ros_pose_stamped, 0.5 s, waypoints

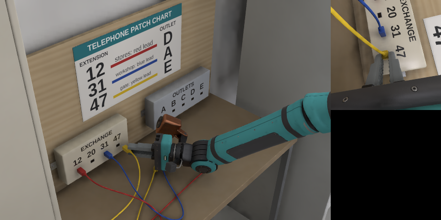R 709 419 85, 69 73 0, 0 0 100, 12. Camera -180 904 955, 67 -46 -58, -57 -82 0
pose: {position: {x: 0.7087, y: 0.4186, z: 0.0848}, orientation: {x: 0.261, y: 0.657, z: 0.657, w: 0.262}}
gripper: {position: 0.0119}

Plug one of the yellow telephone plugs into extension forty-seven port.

pose: {position: {x: 0.7143, y: 0.4273, z: 0.0847}, orientation: {x: 0.261, y: 0.657, z: 0.657, w: 0.262}}
gripper: {position: 0.0000}
